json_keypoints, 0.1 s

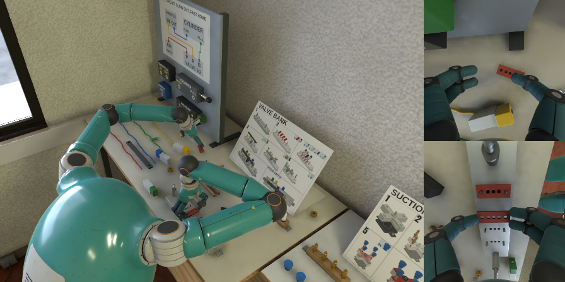R 318 -98 48, 1 -1 -100, -97 24 -2, 48, tips 0 -34 132, 12 31 130, -12 31 130. L 673 192 40, 49 4 -87, -29 -93 -21, 54, tips 0 36 135, 12 -35 134, -12 -35 134. Base. Camera -302 -701 1048, 61 50 -61, 64 -77 1
{"right": {"points": [315.9, -96.6, 168.3, 350.4, -105.9, 48.8, 284.7, -89.8, 47.8], "thumb": [0.0, -34.0, 131.8], "index": [11.5, 30.9, 130.4], "middle": [-11.5, 30.7, 130.4]}, "left": {"points": [614.3, 187.4, 144.3, 661.9, 157.6, 32.0, 683.6, 226.8, 47.3], "thumb": [0.0, 36.3, 134.6], "index": [11.5, -34.8, 134.2], "middle": [-11.5, -34.8, 134.2]}, "base": [0.0, 0.0, 0.000]}

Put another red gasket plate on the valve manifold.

{"right": {"points": [316.1, -97.8, 163.3, 343.2, -105.0, 43.7, 292.4, -92.6, 42.9], "thumb": [0.0, -30.1, 130.4], "index": [11.5, 27.6, 129.3], "middle": [-11.5, 28.3, 129.5]}, "left": {"points": [614.3, 187.3, 144.5, 662.0, 157.5, 32.1, 683.7, 226.7, 47.4], "thumb": [0.0, 35.4, 133.2], "index": [11.5, -35.4, 134.3], "middle": [-11.5, -35.4, 134.3]}, "base": [0.0, 0.2, 0.000]}
